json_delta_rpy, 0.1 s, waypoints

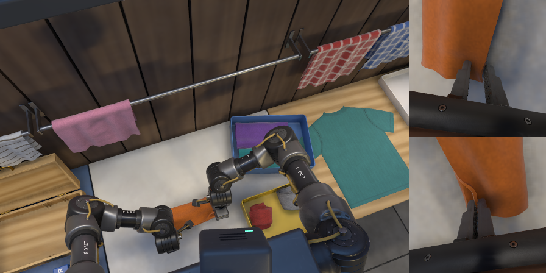R 323 -99 33, -5 3 -100, 100 0 -5, 3. L 298 100 24, 25 -3 -97, -97 -1 -25, 21. Camera 109 27 1284, 39 -13 -91, -31 -95 0

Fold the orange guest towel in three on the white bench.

{"right": {"position": {"x": 0.1, "y": -0.7, "z": 0.8}, "rotation": {"roll": 0.3, "pitch": 0.6, "yaw": -0.1}, "grip": 0.00}, "left": {"position": {"x": 9.6, "y": 0.4, "z": 4.7}, "rotation": {"roll": 0.0, "pitch": 5.0, "yaw": 0.0}, "grip": 0.06}}
